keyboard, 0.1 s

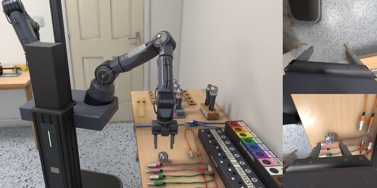R 101 646 946, 0 100 0, 100 0 0, 60. L -716 446 1682, 0 100 0, -97 0 25, 110. Base. Camera 734, 0 38 92, 100 0 0

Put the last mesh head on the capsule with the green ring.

R> a1 f7 w1
